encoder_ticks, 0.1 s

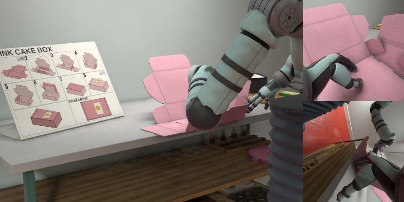R joints 46 60 -70 123 39 -37 -3, 407 -97 24, 54 5 -84, -4 100 4, 81, tips 13 -11 103, 18 89 104, 5 89 106. L joints 23 30 -30 109 47 -69 73, 477 85 20, -1 -50 -87, -100 1 1, 30, tips 13 -19 104, 18 -59 106, 3 -63 106. Torso joints 236. Base. Camera -718 1144 385, 81 -56 -20, -57 -82 -2
2572,2728,1247,3448,2497,1630,2009,81,13,-11,103,18,89,104,5,89,106,2314,2390,1707,3289,2578,1259,2880,30,13,-19,104,18,-59,106,3,-63,106,236,0,0,2048

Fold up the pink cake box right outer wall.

2707,2732,1142,3376,2695,1754,1912,81,13,-10,103,18,89,104,1,90,105,2315,2387,1702,3271,2585,1263,2875,33,13,-18,104,18,-60,106,1,-69,110,235,0,0,2048
